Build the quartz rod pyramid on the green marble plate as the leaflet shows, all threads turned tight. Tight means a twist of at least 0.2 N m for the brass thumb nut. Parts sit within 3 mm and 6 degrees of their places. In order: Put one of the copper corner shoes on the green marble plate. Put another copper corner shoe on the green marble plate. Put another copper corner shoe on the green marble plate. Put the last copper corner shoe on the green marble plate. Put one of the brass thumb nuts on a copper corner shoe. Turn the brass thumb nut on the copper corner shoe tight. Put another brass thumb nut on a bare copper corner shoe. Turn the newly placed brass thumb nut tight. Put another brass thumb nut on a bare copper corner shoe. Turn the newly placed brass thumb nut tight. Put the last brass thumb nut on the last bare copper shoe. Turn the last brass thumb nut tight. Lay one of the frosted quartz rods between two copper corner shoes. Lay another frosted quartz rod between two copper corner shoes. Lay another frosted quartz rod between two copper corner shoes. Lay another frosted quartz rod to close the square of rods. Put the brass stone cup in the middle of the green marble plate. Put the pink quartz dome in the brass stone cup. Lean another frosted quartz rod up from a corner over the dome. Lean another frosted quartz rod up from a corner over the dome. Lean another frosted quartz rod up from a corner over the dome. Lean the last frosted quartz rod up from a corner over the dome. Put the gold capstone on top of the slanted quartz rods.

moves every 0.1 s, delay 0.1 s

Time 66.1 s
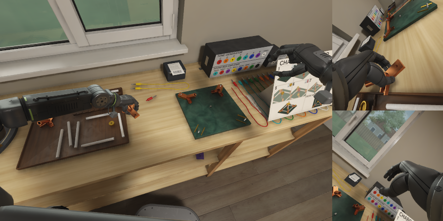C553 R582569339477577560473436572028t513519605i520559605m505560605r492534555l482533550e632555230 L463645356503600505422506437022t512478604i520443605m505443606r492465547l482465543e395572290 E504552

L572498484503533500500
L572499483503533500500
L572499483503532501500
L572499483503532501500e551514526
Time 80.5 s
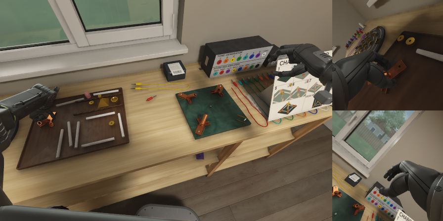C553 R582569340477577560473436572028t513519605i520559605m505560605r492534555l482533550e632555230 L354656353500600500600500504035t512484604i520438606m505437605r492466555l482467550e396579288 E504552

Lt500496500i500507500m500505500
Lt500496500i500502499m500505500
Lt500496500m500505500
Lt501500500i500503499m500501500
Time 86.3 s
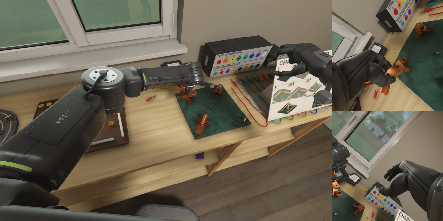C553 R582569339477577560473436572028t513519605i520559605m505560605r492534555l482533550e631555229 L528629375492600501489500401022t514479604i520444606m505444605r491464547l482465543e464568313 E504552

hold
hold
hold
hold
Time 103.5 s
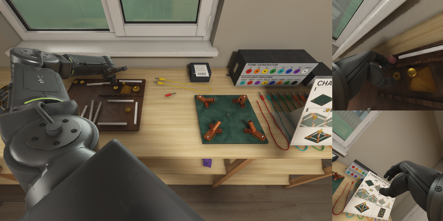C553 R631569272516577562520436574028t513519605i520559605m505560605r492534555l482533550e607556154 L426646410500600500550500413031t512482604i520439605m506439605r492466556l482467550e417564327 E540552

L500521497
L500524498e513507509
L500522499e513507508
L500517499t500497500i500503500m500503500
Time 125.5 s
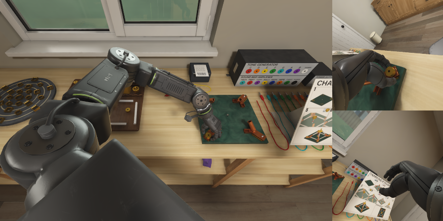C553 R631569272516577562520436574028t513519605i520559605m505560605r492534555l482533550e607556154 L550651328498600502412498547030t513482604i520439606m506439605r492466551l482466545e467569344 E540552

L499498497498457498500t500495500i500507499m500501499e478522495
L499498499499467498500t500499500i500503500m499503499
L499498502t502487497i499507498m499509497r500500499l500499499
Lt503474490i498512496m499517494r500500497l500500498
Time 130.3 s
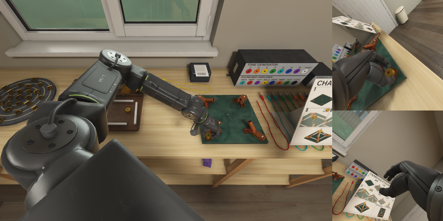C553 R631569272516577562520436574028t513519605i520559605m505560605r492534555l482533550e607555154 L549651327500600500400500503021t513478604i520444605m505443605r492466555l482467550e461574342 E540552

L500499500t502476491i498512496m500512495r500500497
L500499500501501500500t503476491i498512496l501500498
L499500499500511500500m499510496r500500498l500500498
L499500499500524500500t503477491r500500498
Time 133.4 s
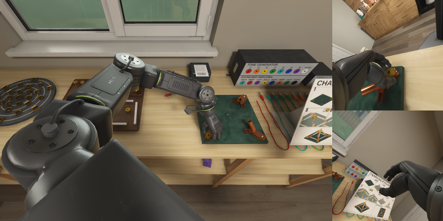C553 R631569272516577562520436574028t513519605i520559605m505560605r492534555l482533550e607555154 L549651327500600500442500581031t513482604i520438605m504439605r492466550l482467545e471576342 E540552

L499499500500499500500r500501503l500500501e502495501
L499500500501485500500r500500502l500500501
L500500500501468500500r500500502l500500501
L499500500501456500500l500500501
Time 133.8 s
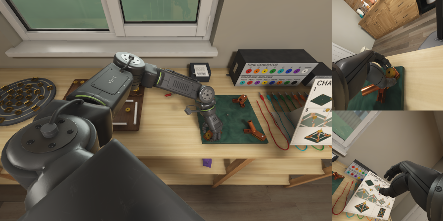C553 R631569272516577562520436574028t513519605i520559605m505560605r492534555l482533550e607555154 L549651327500600500439500579032t513483604i520438605m505438605r492467554l482467547e471575342 E540552

L499499499500452499500r500500501l501501502
L498499498500453499500t499496500i500505500m500505500r500500501e491479504
L499498496499455499500t499490500m500510500e485500500
L500498496498456498500i500505500m500505500l500500501e478522495
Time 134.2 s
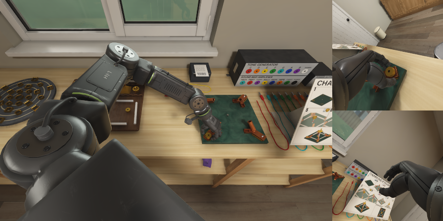C553 R631569272516576562520436574028t513519605i520559605m505560605r492534555l482533550e607555154 L549651328498600502407498537029t513482604i520440605m505440605r492466555l482468549e465569344 E540552

L501498498499465498500t500497500i500505500m500505500
L500498501500477498500t501501500m500502499
L500498502t503489497i499505499m500507498r500500499l500500499
Lt504476492i498509497m500512495r500500497l501500498
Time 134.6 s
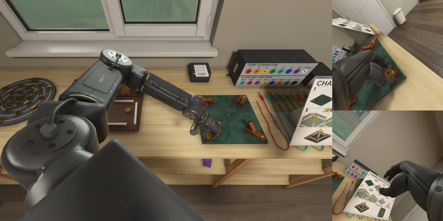C553 R631569272516577562520436574028t513519605i520559605m505560605r492534555l482533550e607556154 L549651327499600500400499505021t511478605i521445605m505443606r492466556l482468550e461575342 E540552

Lt504470487i497513495m500514494
Lt503472488l501500498
L499499499500510500500t504470487i498515495m499514494r500500498l501500498
L499499499500523500500r500500498
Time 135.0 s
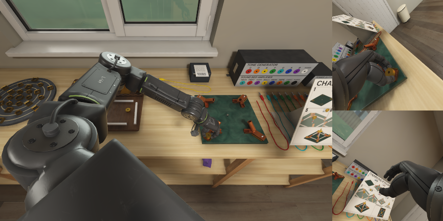C553 R631569272516577562520436574028t513519605i520559605m505560605r492534555l482533550e607556154 L549651327500600500400500501017t512476604i519446605m506446605r492466553l483468548e460576342 E540552

L499499500500534500500t503476491i499512496m499512496r500500498l500500498
L500499501500538500500t502481494i498509497m500509497r500500498l500500498
L500499501500530499500t501483495i498508498r500500498
L500499500500519499500t500484495m500508497r500500498l500499498
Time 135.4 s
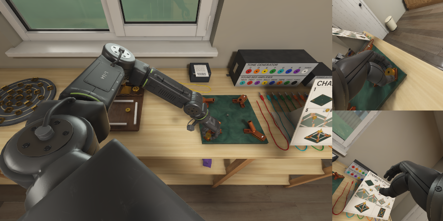C553 R631569272516577562520436574028t513519605i520559605m505560605r492534555l482533550e607556154 L549651327499600500404499529017t513475604i521446605m505446605r492466551l483467546e464570343 E540552

Lt499483494i498509497r500499498
Lt499483494m500507497
hold
Lt498482494m501508497r499499499l500499499
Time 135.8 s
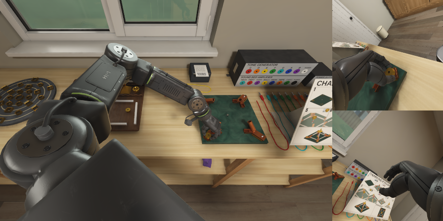C553 R631569272516577562520436574028t513519605i520559605m505560605r492534555l482533550e607556154 L549651327500600500410500545017t514476604i520445605m504446605r492466549l482466544e466570343 E540552

Lt498479493i498511497m501509497
Lt498479492
L500499499500501500500m500509496r500499499l500499499
L499500500500511500500
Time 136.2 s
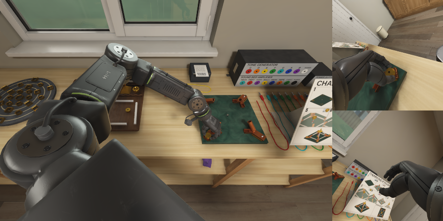C553 R631569272516577562520436574028t513519605i520559605m505560605r492534555l482533550e607556154 L549651327500600500411500545017t514476604i520445605m505446605r491465548l482466543e466570343 E540552

L499500500500525500500t498480493i499510497m500509497r500499499
L499500500500536499500
L499499500500542499500
L499499500499534499500t497482494i498509497m500508497
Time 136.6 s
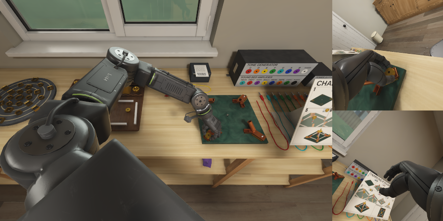C553 R631569272516576562520436574028t513519605i520559605m505560605r492534555l482533550e607556154 L549651327499600501421499561017t514476604i521445605m505446606r491464547l482465542e467573343 E540552

L499499499499522499500t497485495i498508497m500507497
Lt499494498i499503499m500503499
L499499500500504500500t500501500i501500500m500499500
Li500499500
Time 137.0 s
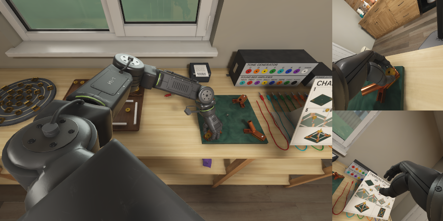C553 R631569272516577562520436574028t513519605i520559605m505560605r492534555l482533550e607556154 L549651327501600500442500581018t515476604i521445605m505446606r491464547l482465542e471577341 E540552

Lt499501500i500498500m500498500
Lt499502500i500498500m500497500
Lt499504500i500496500m500495500
Lt499506500i499495500m500492500r500500501l500501501
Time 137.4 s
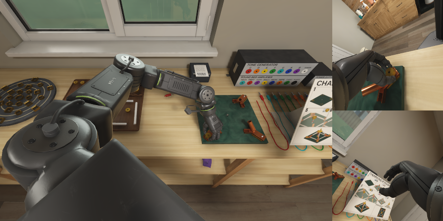C553 R631569272516577562520436574028t513519605i520559605m505560605r492534555l482533550e606555154 L549651327500600500442500582022t514478604i521443605m505443606r491464547l482465542e471577341 E540552

Lm500495500r500502505l500502504
Lt499503500r500501504l501503504
Lr500501506l501501505
L499499499500499500500m500501499
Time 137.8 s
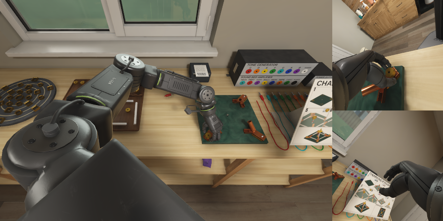C553 R631569272516577562520436574028t513519605i520559605m505560605r492534555l482533550e607556154 L549651327500600500442500582033t513483604i520438606m505437606r492466551l482467546e471577341 E540552

L499499499500486500500r500501504e492495502
L499500499500469500500r500500502l500500501
L499500500500456500500l500500502e482480506
L499499499500452500500r500500501
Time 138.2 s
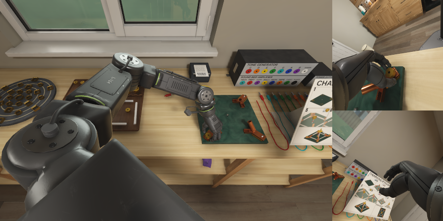C553 R631569272516577562520436574028t513519605i520559605m505560605r492534555l482533550e606555154 L549651327499600500433499574033t513484604i520438606m505438605r492466555l482467548e469576342 E540552

L499498499500452499500t500495500i500505500m500504500e492475505
L499498497499454499500t500490500i500506500m500509500e486495501
L499498496498455498500t500495500i500506500m500509500e478518496
L500498497499464498500t500496500i500506500m500504500e479527494
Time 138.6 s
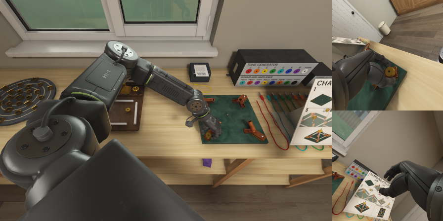C553 R631569272516576562520436574028t513519605i520559605m505560605r492534555l482533550e607556154 L549651328498600501405498532026t513480605i520441606m505441605r492466556l482467550e465569344 E540552

L500498501500476498500i500502500m500501500
Lt502484495i499507498m500508497r500500498l500500499
Lt503471488i498513495m500514493l500500498
Lt504468485i497515494m500516492r500500497l501500498
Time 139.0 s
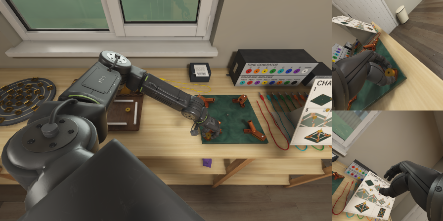C553 R631569272516577562520436574028t513519605i520559605m505560605r492534555l482533550e607556154 L549651327500600500400500502018t513476604i520446605m505445605r492466555l482467550e460576342 E540552

Lt504469486i497516494m499516493l501500498
L500499500500509500500t504471487i497515495m499515494r500500498l501500498
L499499500500522500500t503472488i498514495m499514494r500500498
L499499501500533500500t503474490i498513496m500513495r500500498l500500498
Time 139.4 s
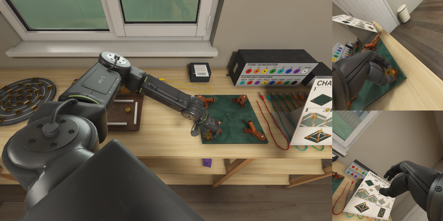C553 R631569272516577562520436574028t513519605i520559605m505560605r492534555l482533550e607556154 L549651327500600500400500502016t513475604i520447605m504446605r492466553l483467547e460575342 E540552

L500499501501538500500t502478491i498511496m500511495r500500498l500500498
L500498500500531499500t500480493i498510497m501510496r500500498
L500498500500520499500t497483494i498510497r500500498l500500498
Lt495484495i498509497m501508497r500499498
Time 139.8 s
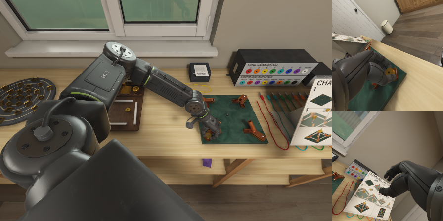C553 R631569272516577562520436574028t513519605i520559605m505560605r492534555l482533550e606555154 L549651327499600500407499537016t517475604i520446605m504446605r492466550l482467545e465569343 E540552

Lm500507497l500499498
Lt493484494i499509497
Lr500499499
Lt493483494m500508497l500499499
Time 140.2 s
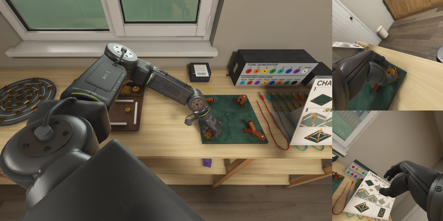C553 R631569272516577562520436574028t513519605i520559605m505560605r492534555l482533550e607556154 L549651327499600500410500544016t517475604i520446605m505446605r492465548l482466543e466570343 E540552

Lt493481493i499510497
Lt492480492m500509496r499499499
L499499500500506500500
L499499500501513500500
L499499500500519499500t492481493
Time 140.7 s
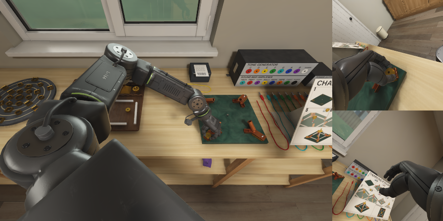C553 R631569272516577562520436574028t513519605i520559605m505560605r492534555l482533550e607556154 L549651327499600500411500546016t517475604i521447605m504446605r491464547l482465542e466570343 E540552

L500499501500522499500
L500499500500519499500t491482493i498509497
Lt495484495i498508497m500508497
Lt496493498i499504499m500503499
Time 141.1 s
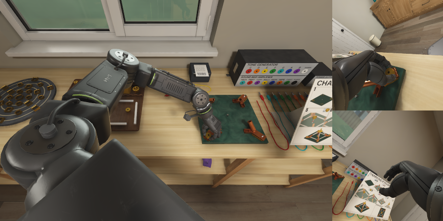C553 R631569272516577562520436574028t513519605i520559605m505560605r492534555l482533550e607556154 L549651327500600500423500563016t517475604i520447605m504446605r491464547l482465542e467574343 E540552

L500498501500503500500t499500500i501500500m500499500
Lt499501500i501499500
Lt499501500i500498500m500498500
L499499500t499502500i500498500m500498500
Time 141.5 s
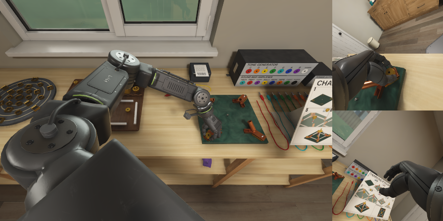C553 R631569272516577562520436574028t513519605i520559605m505560605r492534555l482533550e607556154 L549651327500600500425500566019t518477605i521445605m504445605r491464547l482465542e467575342 E540552

Lt499503500i500496500m500496500
Lt496507500i500494500m500494500r500500503l501502502
Lt496506500i499495500m501495500r500501503l500502504
Lt496504500r500502506l500501503
Lr500501504l500501505
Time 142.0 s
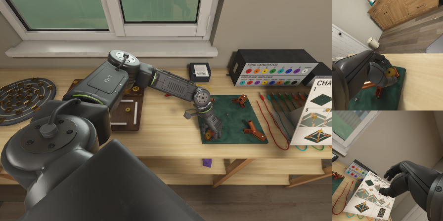C553 R631569272516577562520436574028t513519605i520559605m505560605r492534555l482533550e607555154 L549651327500600500425500566030t515482605i521439605m504439605r491465549l482467544e467575342 E540552

Lr500500503
L499500499500490500500r500500502
L499500500501477500500r500500502e495487503
L499500500501465500500l501500501
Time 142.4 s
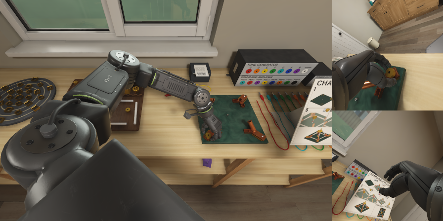C553 R631569272516577562520436574028t513519605i520559605m505560605r492534555l482533550e607555154 L549651327500600500424500565033t513484605i520438605m505438605r491466553l482468549e467574342 E540552

L498500499500459500500t500498500i500502500
L498499497499458499500t500493500i500505500m500506500e492490502
L499499496498457499500t500495500i500505500m500510500
L500498498499465498500t499495500i500506500m500504500r500501501
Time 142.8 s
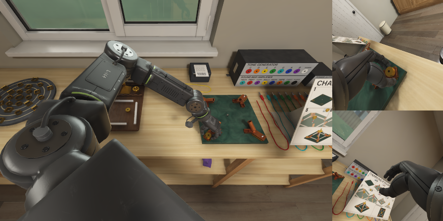C553 R631569272516577562520436574028t513519605i520559605m505560605r492534555l482533550e607555154 L549651328498600501405498531030t513482605i520440605m505439605r491466555l482468550e465568344 E540552

Lt499496500i500506500m500499500
Lt500496500
Lt501493498i499504499m500505499
Lt502481494i498509497m500511497r500500498l500499499
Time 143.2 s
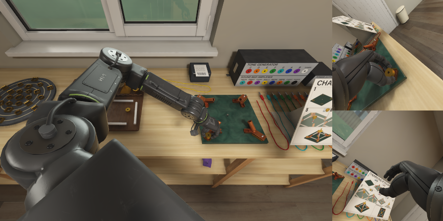C553 R631569272516577562520436574028t513519605i520559605m505560605r492534555l482533550e607555154 L549651327500600500400500502022t513478605i520445606m505442605r491467556l482468550e461573343 E540552

Lt503472488i498514494m499515494l500500498
L500499500500509500500t503474489m499512495r500500497l501500498
L499499499500521500500t503472489i498515495m500513495l501500498
L499499500500532501500t504471487i497516494r500500498l501500498e523472505
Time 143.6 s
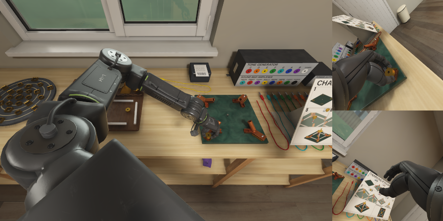C553 R631569272516577562520436574028t513519605i520559605m505560605r492534555l482533550e607556154 L549651327500600500400500503017t512476604i521446605m504446604r491467554l482467548e461573343 E540552

L500499501500537500500t503476491i497514496m500511496r500500498l500500498
L500499500500531499500t501480493i497513496m500510497r500500498l500500498
L500498499500521499500t498481493m500509497r500500498l500500498
Lt496481493m501507497r500500498
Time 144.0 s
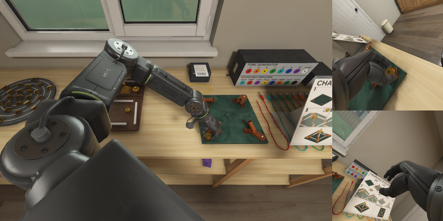C553 R631569272516577562520436574028t513519605i520559605m505560605r492534555l482533550e606555154 L549651327499600500408499539016t518475604i520445606m504447605r492467551l482467546e466568344 E540552

Lt494481493i499513496r500500498l500499498
Lt493482494i499512496m501505498r500499498
Lt492483494
Lt492484494r500499499l500499499
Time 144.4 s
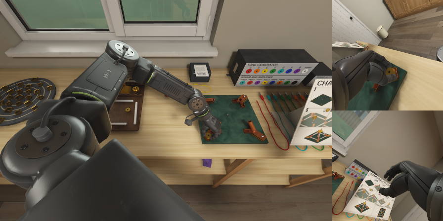C553 R631569272516577562520436574028t513519605i520559605m505560605r492534555l482533550e606555154 L549651327499600500410500544016t518475604i520445606m505448605r492466549l482466544e466568343 E540552

Lt491484495i498510497r500499499
hold
L498499499500506500500t492482494i498511497r500499499l500499500
L498499499500513500500
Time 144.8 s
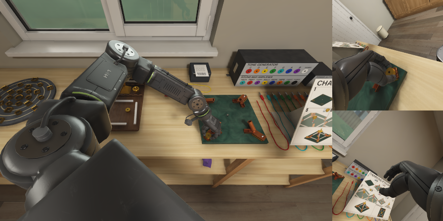C553 R631569272516577562520436574028t513519605i520559605m505560605r492534555l482533550e606555154 L549651327499600500410499544017t516476604i520445606m505448605r492465548l482466543e467568343 E540552

L498499499500519500500t492483494r500499499
L498499499500523499500
L498499498500519499500t491485494i498511496m501505498
Lt495488496i499510497m501504498
